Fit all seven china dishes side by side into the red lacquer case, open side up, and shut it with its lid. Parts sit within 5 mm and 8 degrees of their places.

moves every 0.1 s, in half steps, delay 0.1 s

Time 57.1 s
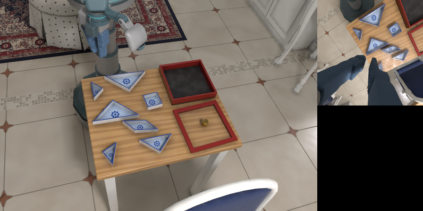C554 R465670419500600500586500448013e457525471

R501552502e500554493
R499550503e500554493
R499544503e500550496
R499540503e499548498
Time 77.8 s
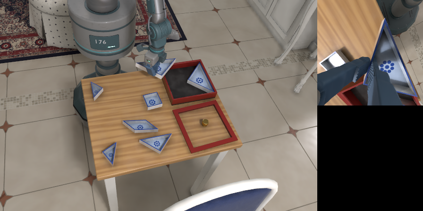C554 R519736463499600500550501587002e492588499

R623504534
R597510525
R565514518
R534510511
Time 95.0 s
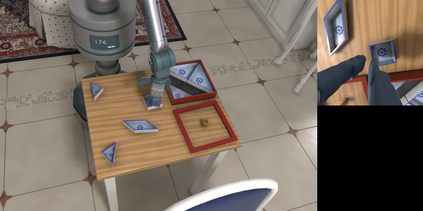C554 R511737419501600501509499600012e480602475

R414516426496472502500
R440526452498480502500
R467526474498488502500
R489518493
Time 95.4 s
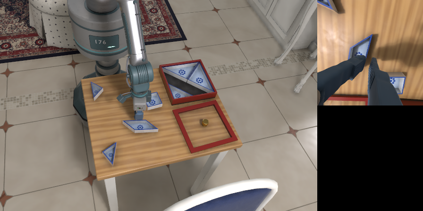C554 R496741406501600501490499600012e474608468

hold
hold
hold
R500502500
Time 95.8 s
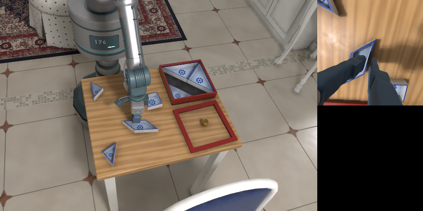C554 R496743405500600500489500599012e474609467

R502508500502500500500
R502518500
R500524500
R498528502
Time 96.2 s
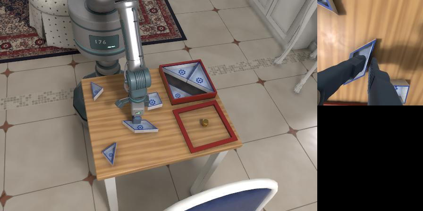C554 R496746405500600501489499599012e475611466

R498526504
R498520502
R500510502
R500504502
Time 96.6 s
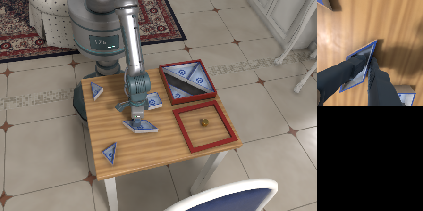C554 R496751405500600501489499599012e475614464

hold
R498498502
R498498502500500500488
hold
hold
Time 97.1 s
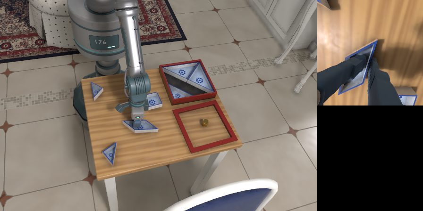C554 R496752405500600501489499599012e475615464

hold
hold
hold
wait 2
R498484500
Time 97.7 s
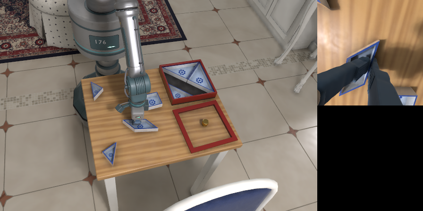C554 R496752405500600501489499599002e475615464

R500468502
R505442507
R516426516
R545432535500496500500
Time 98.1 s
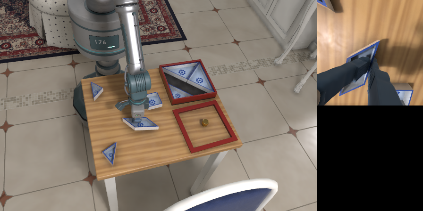C554 R497745406500600501490499599002e475608468

R572456558500494500500
R600482578500492500500
R612490585500492498500
R619496591502490498500
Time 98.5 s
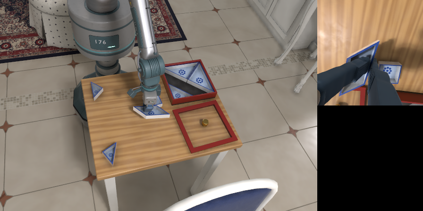C554 R512737417499600500486500599002e484602477

R619496593502490498500
R618498591502490498500
R617498591502490498500
R617500589500490498500
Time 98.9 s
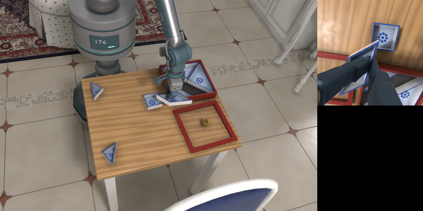C554 R536737435499600501479499598002e498602486

R610502586500490498500
R587508568500492498500
R560512548
R529510522
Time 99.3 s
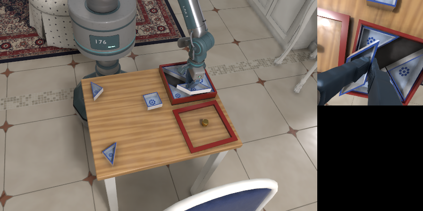C554 R556739451498600501473499596002e508605494

R510502509
hold
hold
hold
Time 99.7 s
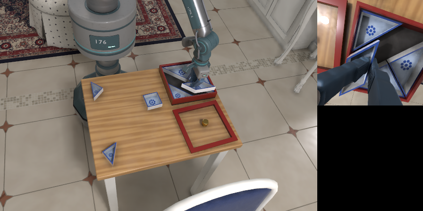C554 R559740452499600501473499596002e509605494

hold
R498500501
R498504501
R498506501
R498508501
R498508501
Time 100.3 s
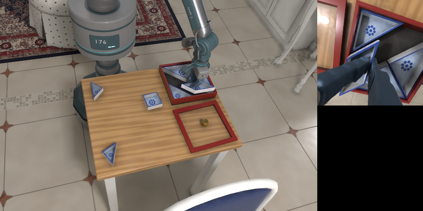C554 R559741452499600501473499596002e510606494

R498510501
R499508502
R499508502
R499508502
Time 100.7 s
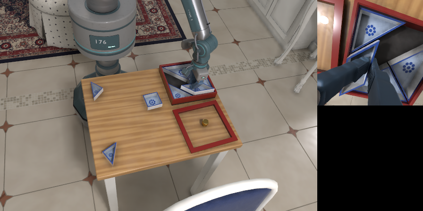C554 R559744453499600501473498596002e510608493

R498508501
R498510501
R498508501
R498510501
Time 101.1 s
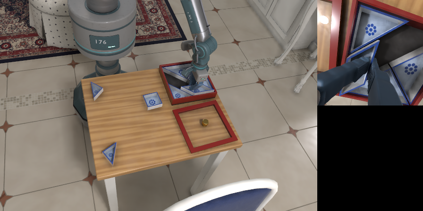C554 R559746453499600501473498596002e511610492

R498508499
R498508501
R499508502
R499508502
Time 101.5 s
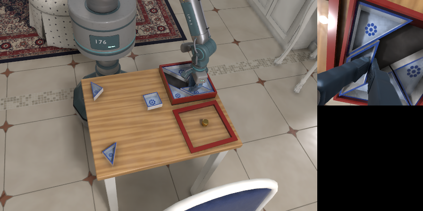C554 R559749452499600501473498596002e512611492

R499508502
R498504501
R498496501
hold
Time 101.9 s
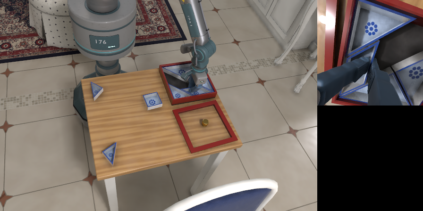C554 R559750452499600501473499596002e512612491

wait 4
R500496500
R502496499
R503496497
R502498499500498500510
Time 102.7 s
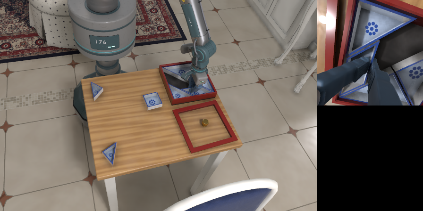C554 R559750452499600501473498596002e513612491

R500498500500498500506
hold
hold
hold
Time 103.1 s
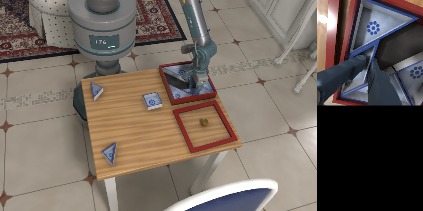C554 R560750452499600501472498596012e513612491

hold
R499494504
R499492504
R497484503
R495476503
R493452502
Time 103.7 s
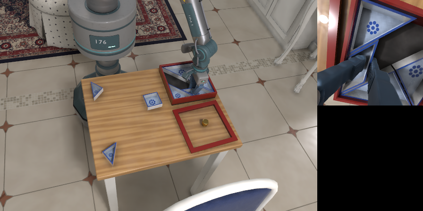C554 R560748452499600501472499596012e512611492

R487436502
R463442498501494498500
R431466495500486500500
R395486489500478500500
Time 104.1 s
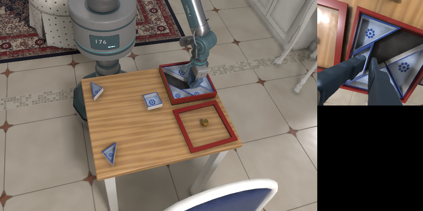C554 R553738452500600501468499595012e505602494

R371492489500472500500
R357496488500470500500
R354498488500470500500
R356498487499470502500
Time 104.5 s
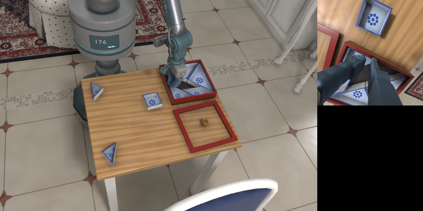C554 R526737449501600501450499587012e492594490

R355498488499470502500
R356498487499470502500
R353498487499470502500
R354498487499472502500
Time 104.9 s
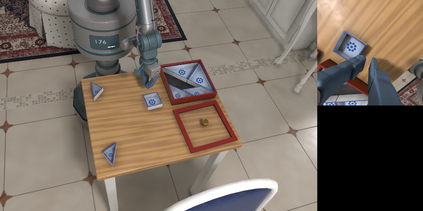C554 R498737446501600501433500574012e476589486

R355498487497472503500
R354498487499470504500
R358500486498470504500
R369508487500474503500
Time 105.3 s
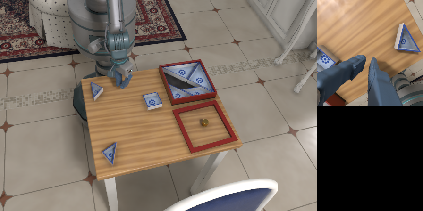C554 R469737443501600500419501559012e460587483

R387516490498478501500
R423526493499484503500
R458528497499492503500
R486520499
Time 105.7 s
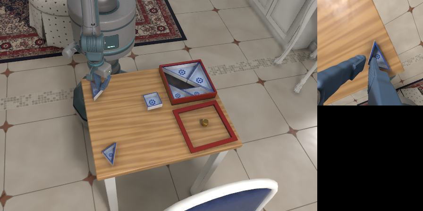C554 R453742441501600500413501549012e450590479

hold
R498498501
hold
hold
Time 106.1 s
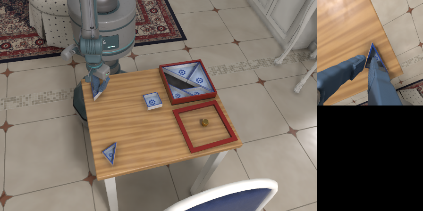C554 R452743441500600500413500549012e449590478

hold
R501498502
R503500501
hold
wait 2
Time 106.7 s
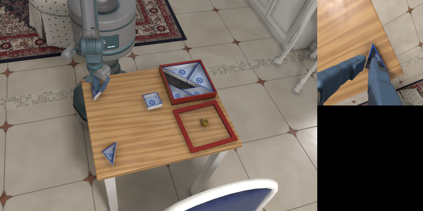C554 R452744441500600500413500549012e450591478

R500500500
R501504497
R501514497
R502524499
R501528502
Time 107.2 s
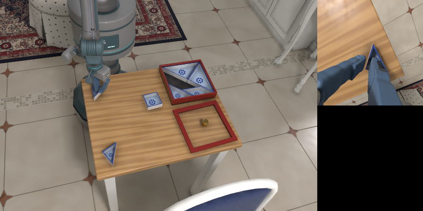C554 R452746441500600500413500549012e450593475

R500524500
R499518503
R499512503
hold
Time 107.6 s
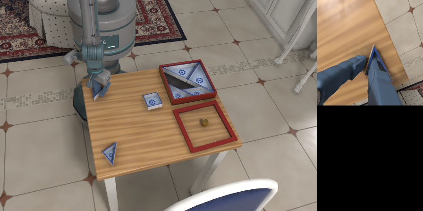C554 R452751440500600500413500549012e450596472

hold
hold
R501498502500498500488
hold
hold
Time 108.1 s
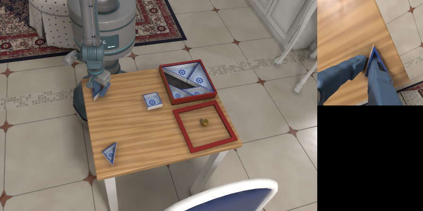C554 R452751441500600500412500548012e450596472

hold
hold
hold
hold
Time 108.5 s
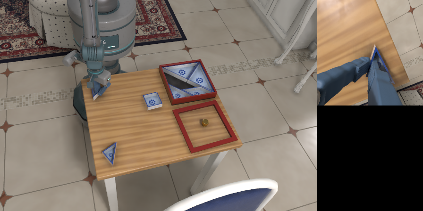C554 R452751441500600500412500548002e450596472

hold
R498490501
R501476502
R504448503
R515426506
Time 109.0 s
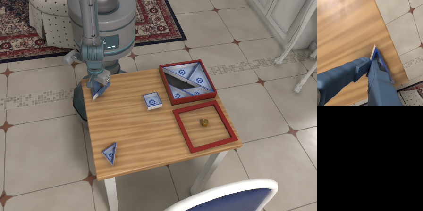C554 R453748441500600500412500548002e450593475

R543430515
R576450527
R609476536
R627490540
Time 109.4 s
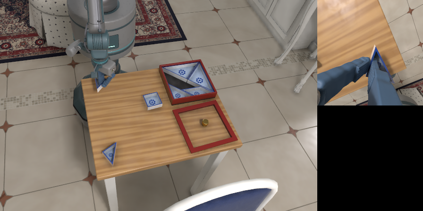C554 R463736444500600500412500548002e458585485

R636498544
R639498544
R640498546501500497500
R640500546
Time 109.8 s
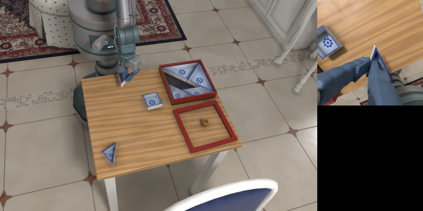C554 R490736452499600500413499548002e475585491

R639500544
R636498543
R634500542
R626504542
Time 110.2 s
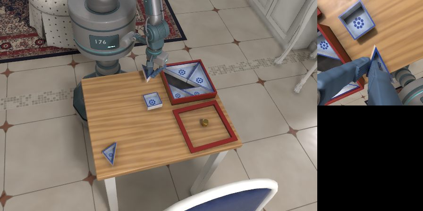C554 R517736461499600499413499549002e490588497

R601510533
R570514523
R534510511
hold
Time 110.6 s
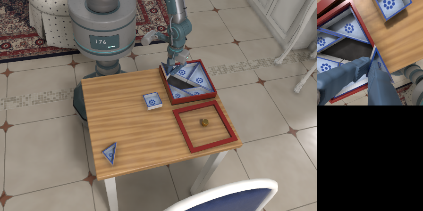C554 R535739467499600500413499548002e499592500

R498498501
R498498501
hold
hold
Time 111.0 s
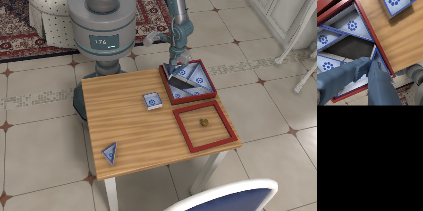C554 R536739467500600500412500548002e499592500

R498502501
R498506501
R498508501
R498508501
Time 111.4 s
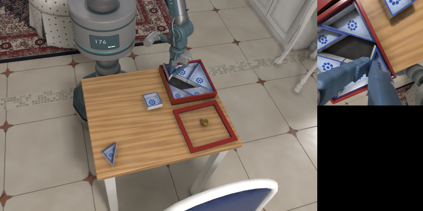C554 R536740467500600500412500548002e500593499

R498508501
R496510502
R496510502
R496510502
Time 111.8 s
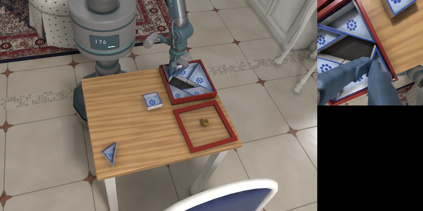C554 R536743467500600500412500548002e501595498

R498508501
R498508501
R498510501
R498510501
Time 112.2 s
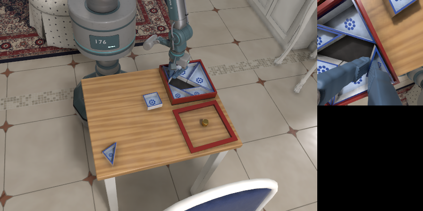C554 R536745467500600500412500548002e502596497

R498510501
R498508501
R498508501
R498510501
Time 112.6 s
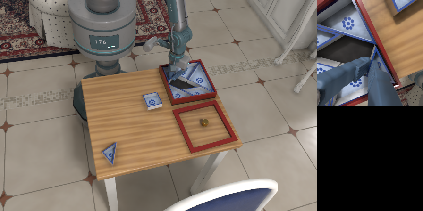C554 R536747467500600500412500548002e503598496

R498510501
R499508503
R498496501
hold
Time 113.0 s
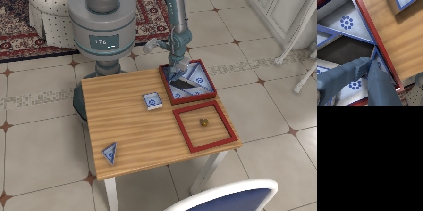C554 R536749467499600501412499548002e504599495

hold
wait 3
R496498505
R494498506
R494498506
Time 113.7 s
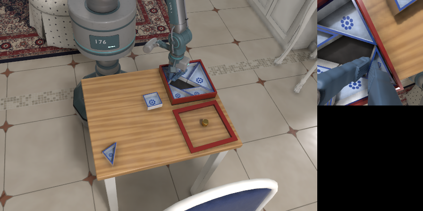C554 R536749467500600500412500548002e504599496

R496500505500500500510
R496500505500500500506
R496498505
hold
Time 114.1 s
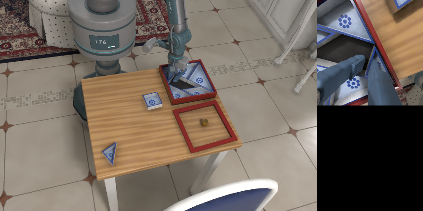C554 R535749468500600500412499548012e504599496

hold
R498498501
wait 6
R496496502
hold
hold
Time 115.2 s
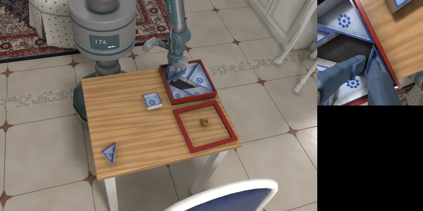C554 R535749468500600500412500548012e503598496

hold
R496496502
R495494503
R495486503
R496476500
R495456496499502498500
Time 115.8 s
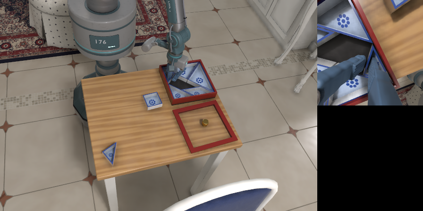C554 R534747468500600500412500548012e502597497

R491442489499506498500
R476448465500520500500
R458470439501534502500
R440490408500548500500
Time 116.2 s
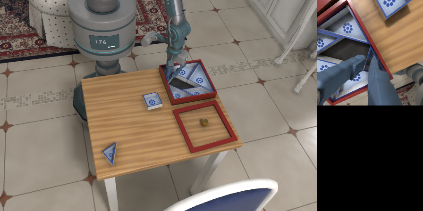C554 R531738463500600500417500556012e495591497

R430496390500558500500
R423498381500562500500
R423496380500564500500
R422498380497564500500
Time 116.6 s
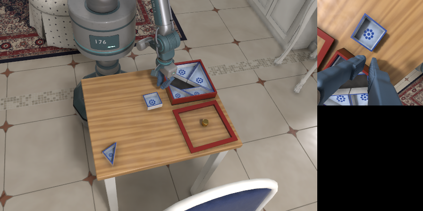C554 R518738441500600501445499584012e486595485

R424496380497564501500
R424498380497562501500
R423498378497564501500
R421498379498564502500
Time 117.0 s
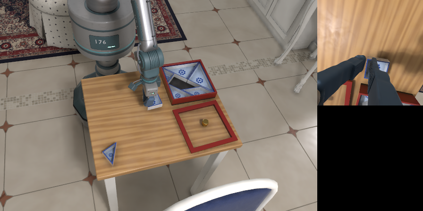C554 R503738417500600501486499599012e476602473

R423496380498564500500
R424496381498562500500
R423498380498562500500
R423498380498562501500
